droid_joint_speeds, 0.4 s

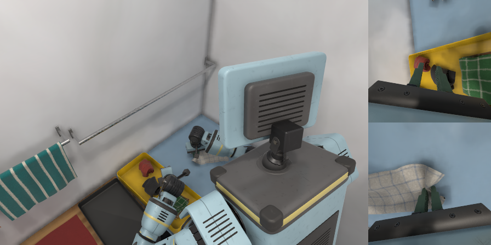R joints 61 -3 -39 69 16 -102 55, 548 -59 14, 9 -10 -99, 33 94 -6, 9. L joints 36 44 -38 136 15 -77 -44, 451 193 127, 71 -16 -68, -67 14 -73, 30. Torso joints 456. Base. Camera -122 456 1099, 60 -39 -70, -52 -85 2

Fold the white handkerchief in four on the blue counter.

[-0.01, 0.02, 0.00, 0.09, -0.01, -0.05, 0.01, 0.95, 0.00, 0.00, 0.00, 0.00, 0.00, 0.00, 0.00, 0.73, 0.000, 0.000, 0.000, 0.000]
